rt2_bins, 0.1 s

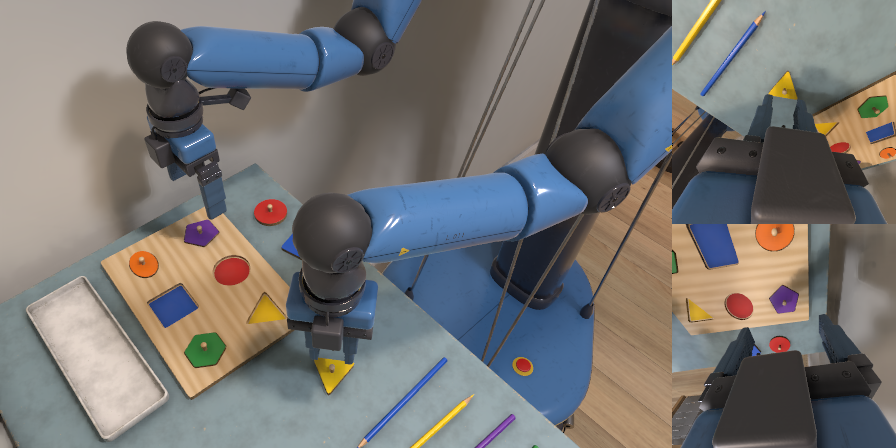R 583 -260 886, 0 0 -100, 0 -100 0, 94. L 589 54 850, 0 0 -100, 65 -76 0, 32. Camera 810 312 1477, -43 -49 -76, -75 66 0

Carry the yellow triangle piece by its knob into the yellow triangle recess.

0 128 128 128 128 128 128 0 128 128 128 128 128 128 167
